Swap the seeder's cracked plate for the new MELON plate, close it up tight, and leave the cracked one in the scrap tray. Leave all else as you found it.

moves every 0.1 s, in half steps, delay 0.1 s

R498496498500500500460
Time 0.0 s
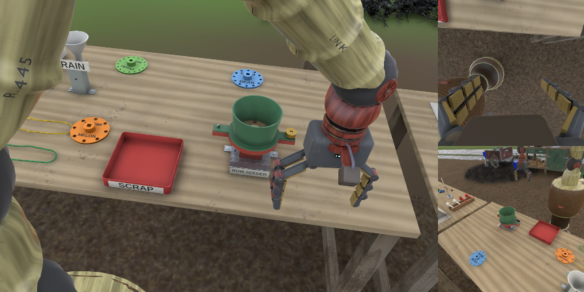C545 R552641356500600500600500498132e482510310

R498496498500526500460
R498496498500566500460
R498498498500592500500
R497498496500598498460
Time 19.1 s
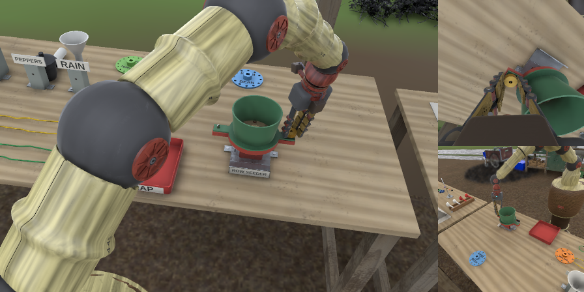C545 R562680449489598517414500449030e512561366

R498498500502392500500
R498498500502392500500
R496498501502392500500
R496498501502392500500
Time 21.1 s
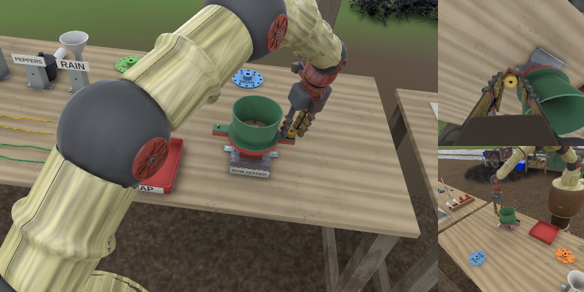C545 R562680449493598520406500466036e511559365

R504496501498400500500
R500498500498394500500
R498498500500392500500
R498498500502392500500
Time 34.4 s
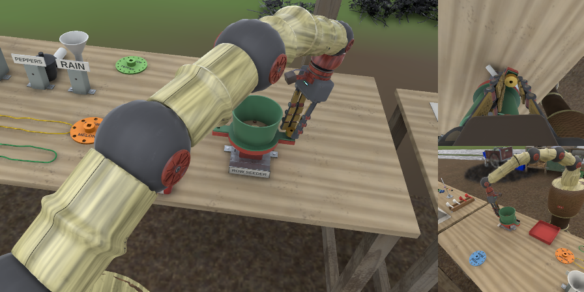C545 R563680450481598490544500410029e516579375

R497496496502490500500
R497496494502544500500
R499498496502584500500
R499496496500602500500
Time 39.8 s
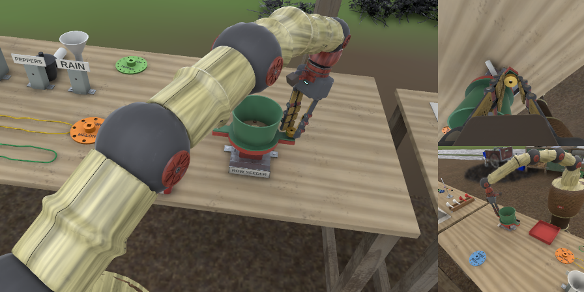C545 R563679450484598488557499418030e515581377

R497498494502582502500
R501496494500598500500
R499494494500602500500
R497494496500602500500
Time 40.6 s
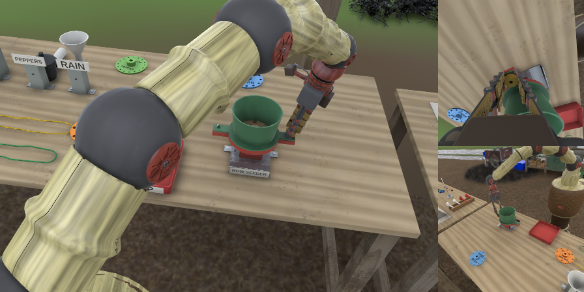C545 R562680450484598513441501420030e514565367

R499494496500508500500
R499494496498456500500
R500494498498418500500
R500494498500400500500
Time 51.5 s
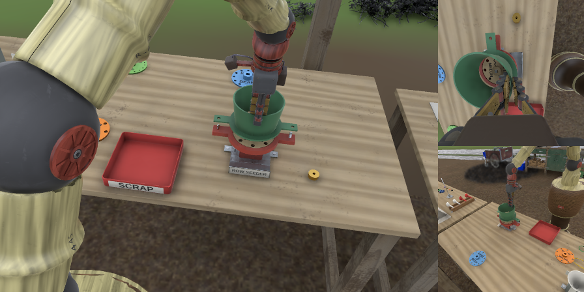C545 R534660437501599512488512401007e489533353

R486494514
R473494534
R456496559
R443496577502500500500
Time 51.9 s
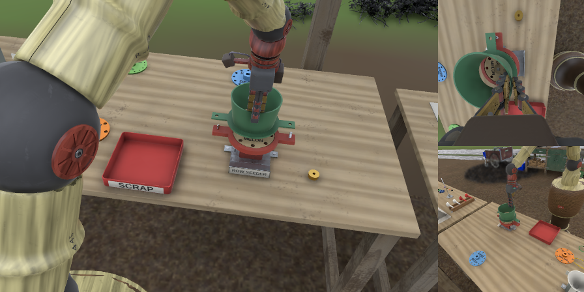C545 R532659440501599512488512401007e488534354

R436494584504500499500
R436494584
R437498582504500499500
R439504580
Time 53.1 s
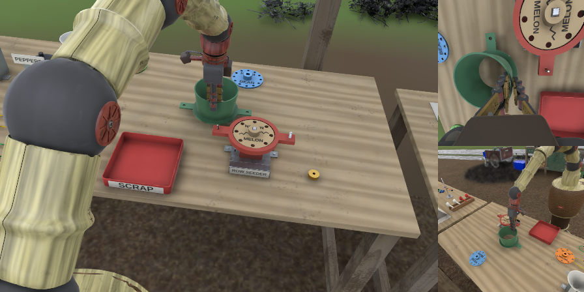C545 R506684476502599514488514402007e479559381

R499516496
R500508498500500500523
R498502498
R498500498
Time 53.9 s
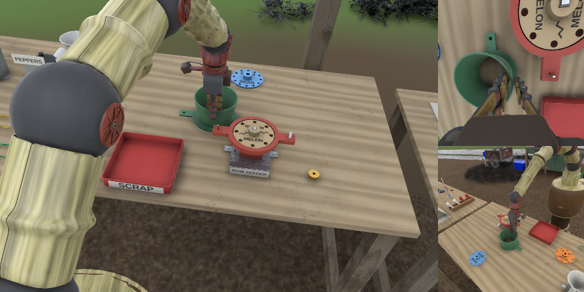C545 R506690476502599514488514402021e480563382

hold
hold
R499474496
R499450496
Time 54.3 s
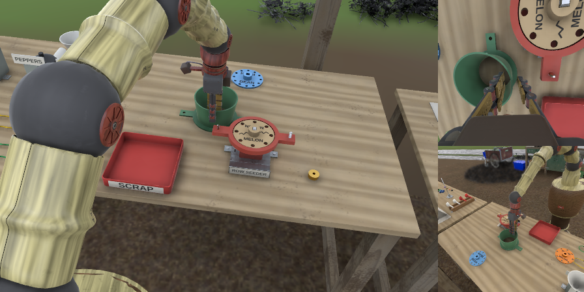C545 R506690476502599514488514402030e480563382

R500428498498500500500
R499424494496500501520
R512440486494500501500
R530462473494500501500
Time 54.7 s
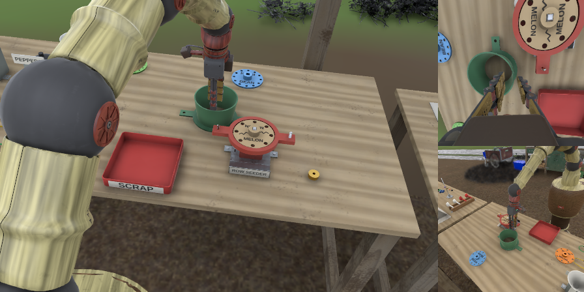C545 R506676476502599513488513402030e479556379

R554480456492500501500
R572486443492500501500
R581488433490502501500
R581490431490502501500
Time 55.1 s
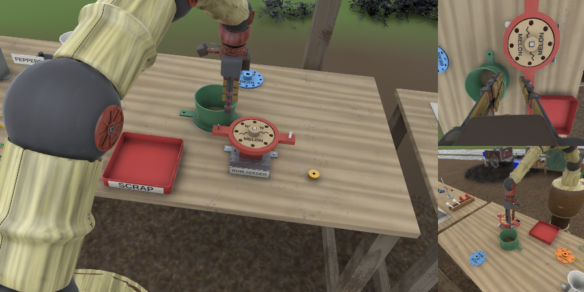C545 R519672466501600507488507401044e484553375

R572492439492500501500
R559496451492500499500
R539502466494500499500
R521508481
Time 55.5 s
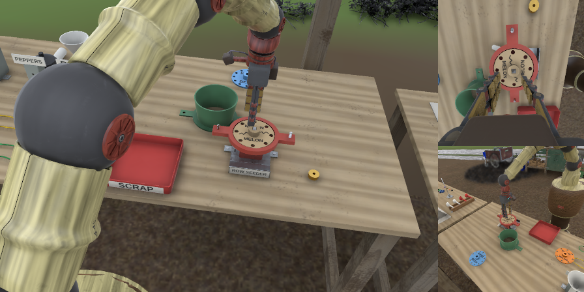C545 R534671454500600501487501401050e492552371

R506506489
hold
hold
R498496498
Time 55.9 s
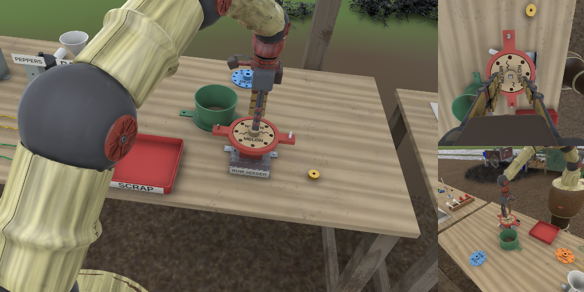C545 R536673453500600501488501401050e494552370

R498500498
R498516500
R498534500498500500500
R498540498
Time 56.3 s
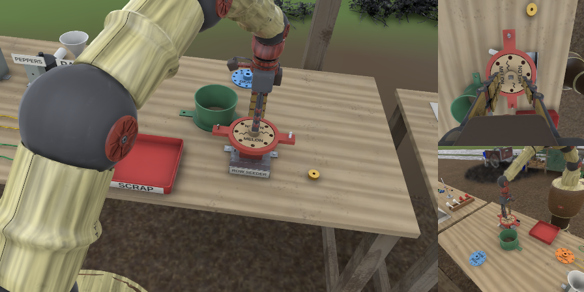C545 R536676453500600500488500401050e494553371

R498532498
R497518496
R497508496502500500460
R497502496502500500460
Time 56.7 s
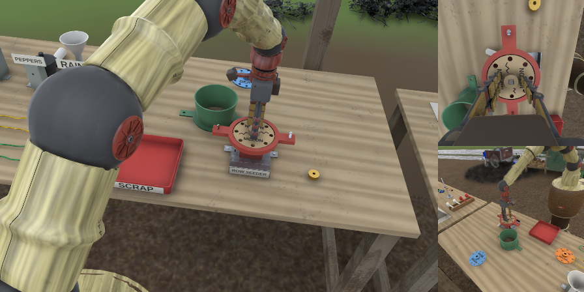C545 R536683453500600500488500401050e495558373

R498500498500500500460
hold
hold
R499496496500500500460
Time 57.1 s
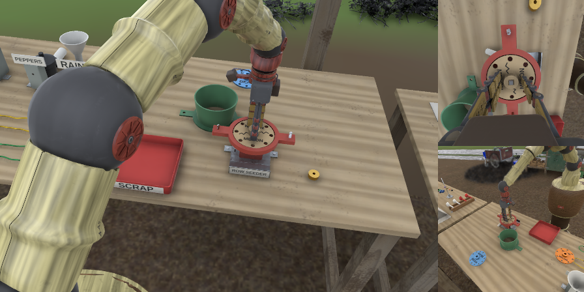C545 R536683453500600500488500401046e495559374

R499496496502500500460
R497496496502500500465
hold
R498496498
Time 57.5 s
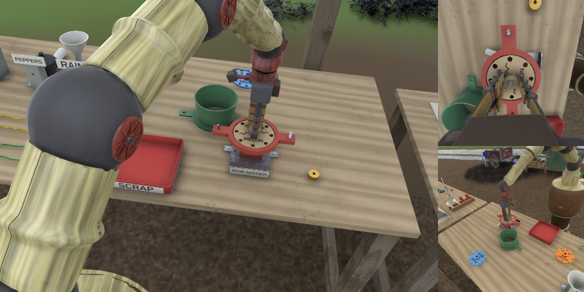C545 R536683453500600500488500401033e495558373

hold
hold
R498480498
R498466498
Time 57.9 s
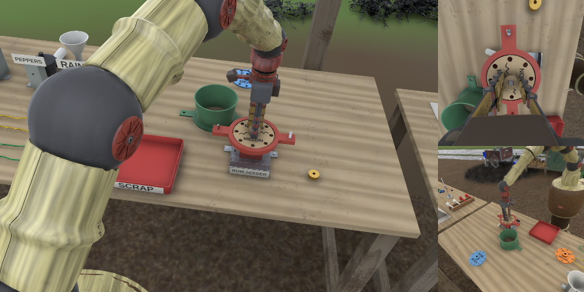C545 R536683453500600500488500401032e495558373

R498454498
R497454496
R498460498
R500470498
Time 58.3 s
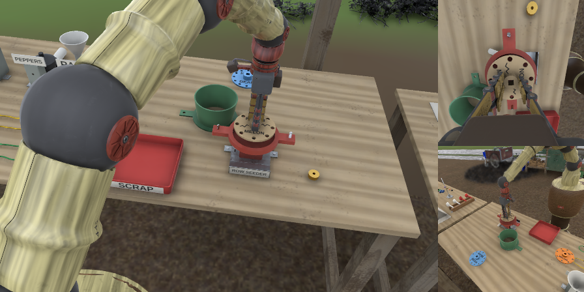C545 R536675453500600501488501401032e494554371

R500484498
hold
hold
hold
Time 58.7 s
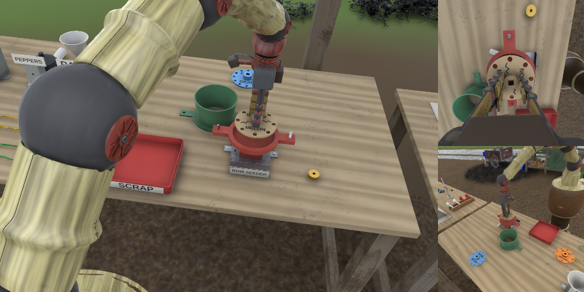C545 R536673453500600500488500401032e494552371

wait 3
R496496499
hold
hold
R497494496
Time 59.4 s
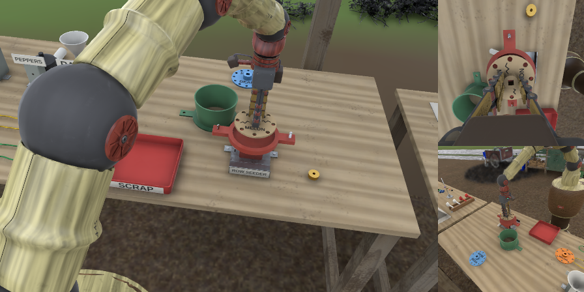C545 R536673453500600500488500401032e494552371

hold
R489492494
R470488490
R443486486
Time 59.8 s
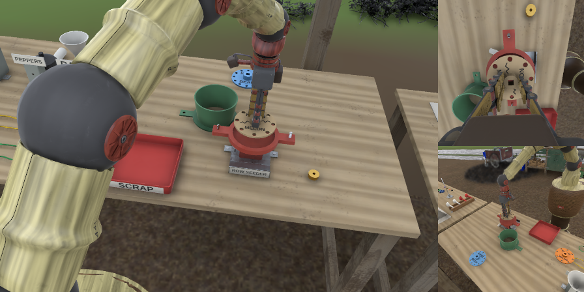C545 R535672453500600500488500401032e493552370

R418488480498500498500
R401492474
R395494473
R397496473
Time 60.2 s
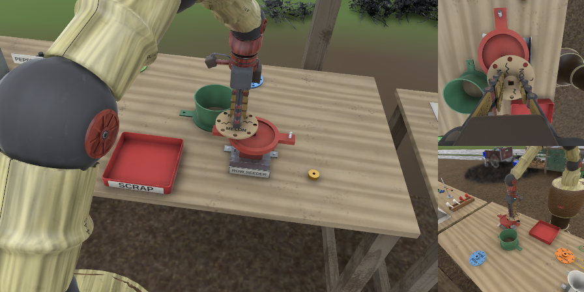C545 R519671449501600500488500401032e485545368

R397498473
R397500473
R397506473
R397514473
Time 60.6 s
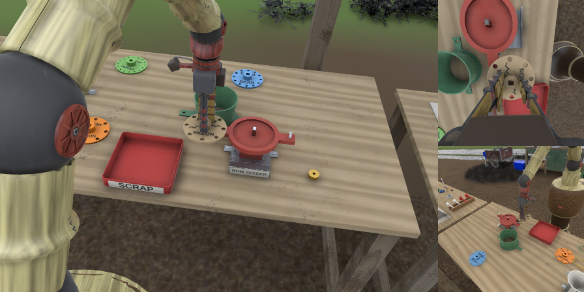C545 R497671443501600500488500401032e474538364

R399522475
R401528476
R401532474
R412534477
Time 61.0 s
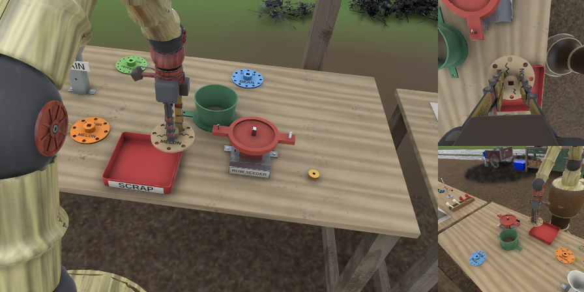C545 R476677438501600499488499401032e463536363

R428538478
R451536485
R476528491
R493518497
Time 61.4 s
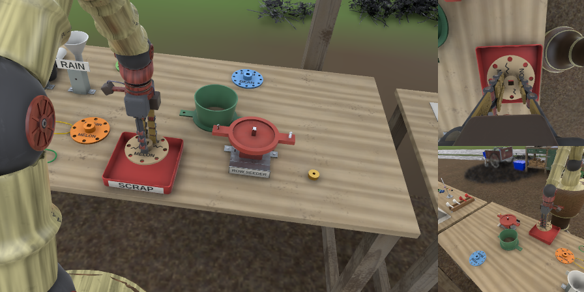C545 R460685434501600499488499401032e456538364

hold
R502496498500500500500
hold
hold
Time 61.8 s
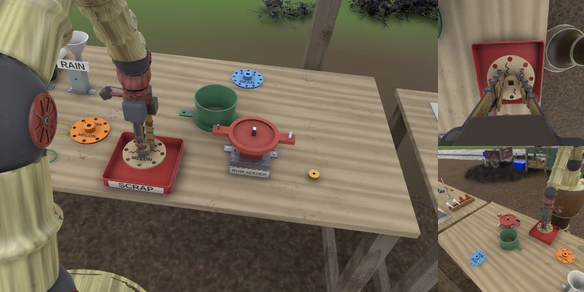C545 R459688434500600499487499401032e455540366

hold
hold
R504498499
R506498499
hold
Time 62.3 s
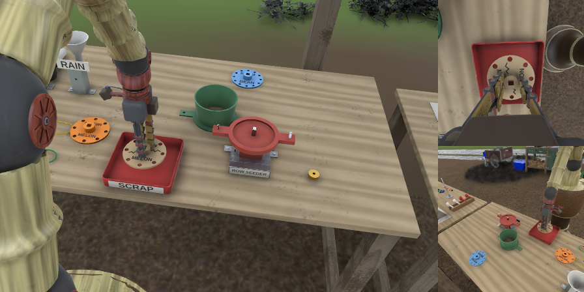C545 R459688434501600499488499401032e455540366

hold
hold
R499510504
R496526511
R497540509
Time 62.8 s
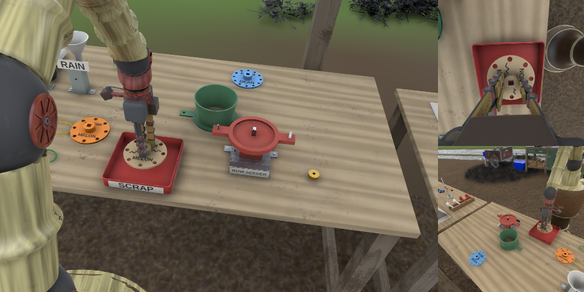C545 R459689435501600499488499401032e456541366

R498544502
R500536498
R501524496
R501512496
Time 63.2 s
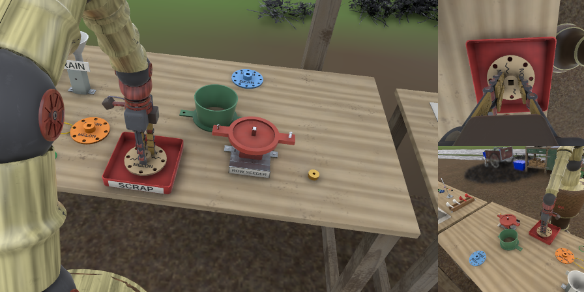C545 R458698436501600498487499401032e455547371

R501506496500500500516
R502502498
hold
hold
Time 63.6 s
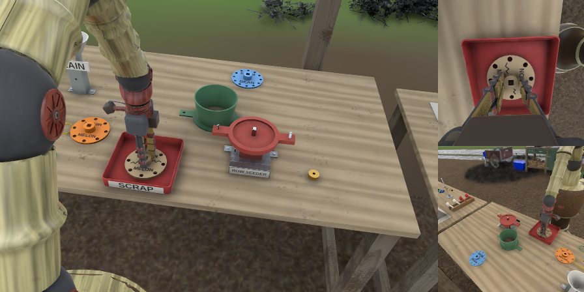C545 R458701436501600499488499401033e455549372

hold
R502498498
hold
hold
hold
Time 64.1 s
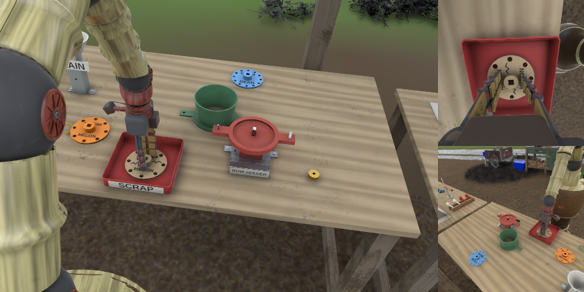C545 R459701436501600499488499401048e455549373

R500476498
R496456503502500500503
R482440513502500500503
R463444522500500500503
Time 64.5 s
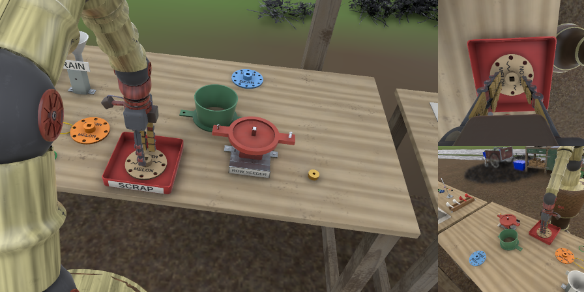C545 R458695437501600499487500401048e455546371

R441460539500500500503
R426482549
R419496557
R417498557
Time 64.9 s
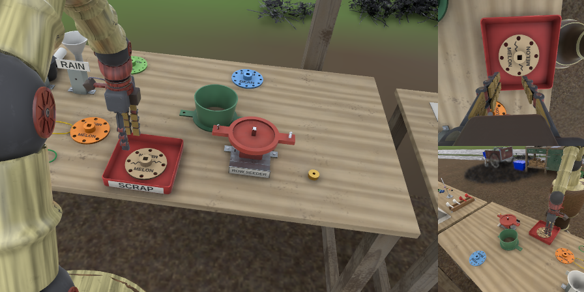C545 R444689446501600499487499401051e449545371

R417498555
R417496555
R417498555503498504500
R419500553
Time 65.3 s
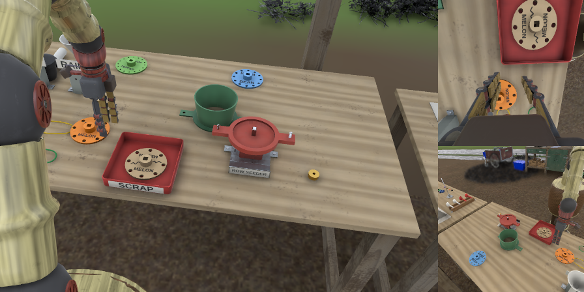C545 R426689458501600499488499401051e439552378

R430502547
R443504539
R463508524
R481510511
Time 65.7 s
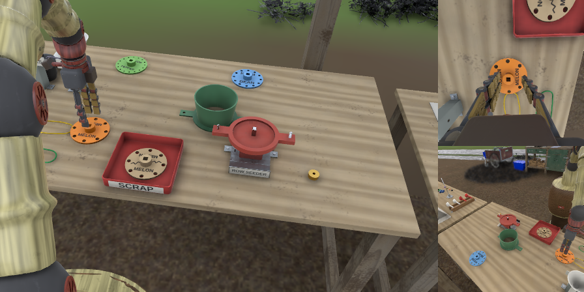C545 R411690468500600499489499401051e431561383

R494504503
hold
hold
hold
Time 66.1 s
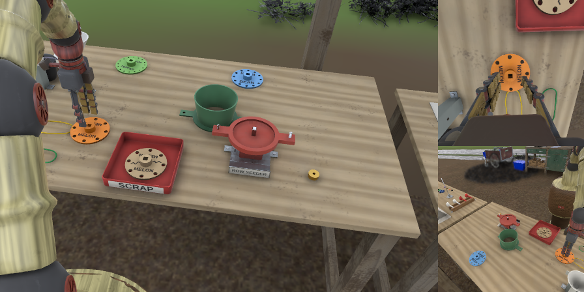C545 R409692469500600500488500401051e430564384

R504516499
R504536501
R504542499500502500500
R502530500
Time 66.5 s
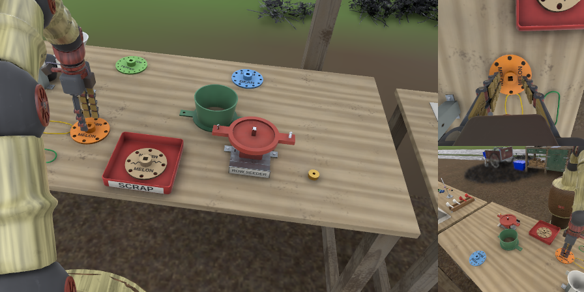C545 R410697469500600499488499401051e430567385

R502518498
R501510496502500500460
R501504496502500500460
R502500498500500500460
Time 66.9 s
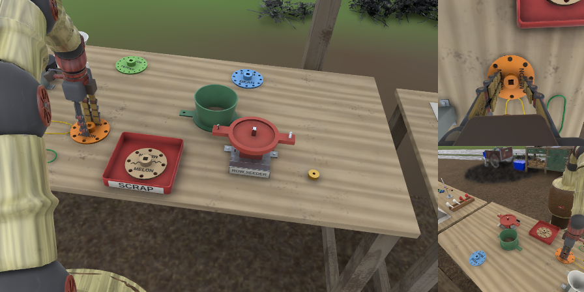C545 R410702469500600500487500401051e429570387

hold
hold
R502496498500500500460
R502494498500500500460
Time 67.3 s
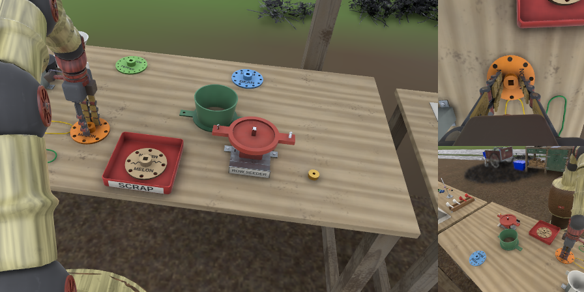C545 R410702470500600500487500401037e429571387

hold
hold
hold
hold
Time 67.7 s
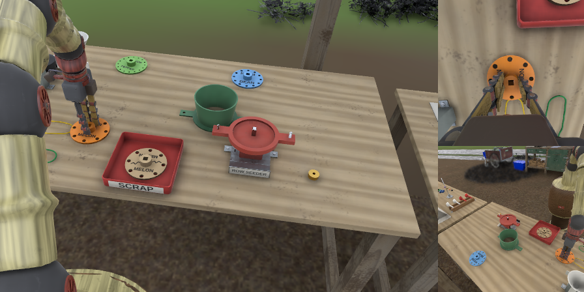C545 R410702470500600499487500401033e429571387

hold
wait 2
R503494495
hold
hold
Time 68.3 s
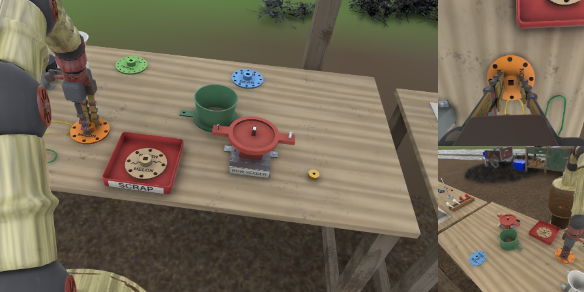C545 R410702469500600500487500401032e429570387

hold
hold
R502474498
R508452497
R528432496
